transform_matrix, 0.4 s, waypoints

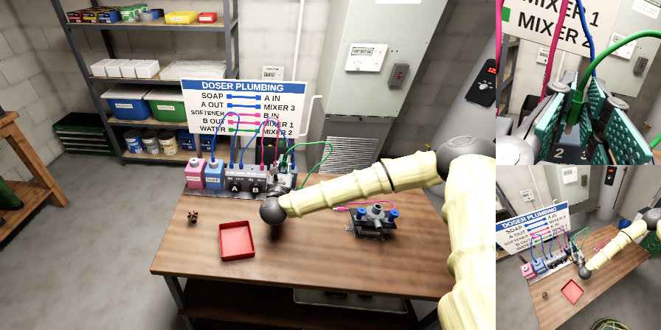R 810 -274 165, 90 -42 7, -42 -91 0, 15. Camera 135 -15 729, 76 -13 -63, -17 -98 0
matrix: -0.063 -0.422 0.905 0.810 0.027 -0.907 -0.421 -0.274 0.998 -0.002 0.068 0.165; gripper: 0.015

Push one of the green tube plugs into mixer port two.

matrix: -0.070 -0.411 0.909 0.847 0.031 -0.911 -0.410 -0.282 0.997 0.000 0.077 0.158; gripper: 0.000
